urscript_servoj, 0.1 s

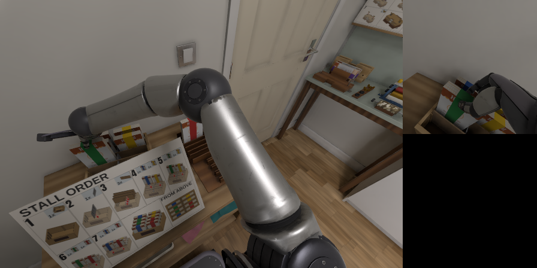R joints 122 3 52 80 -91 -37 100, 594 132 225, 5 39 -92, 99 -12 0, 7, tips 13 25 104, 13 52 105, 5 38 53, -9 36 47. Torso joints 819. Base. Head -29 49. Camera 120 -38 650, 58 -32 -75, -48 -88 0
servoj([2.1227, 0.0584, 0.9052, 1.4042, -1.5950, -0.6484, 1.7385])
rq_move(232)
set_thumb([0.013, 0.025, 0.104])
set_index([0.013, 0.052, 0.105])
set_middle([0.005, 0.038, 0.053])
set_ring([-0.009, 0.036, 0.047])
set_torso([0.819])
set_base([0.000, 0.000, 0.0000])
set_head([-0.4998, 0.8493])

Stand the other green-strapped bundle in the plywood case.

servoj([2.0785, 0.0229, 0.8440, 1.4057, -1.6820, -0.5895, 1.8430])
rq_move(255)
set_thumb([0.015, 0.040, 0.099])
set_index([0.015, 0.038, 0.100])
set_ring([-0.009, 0.036, 0.046])
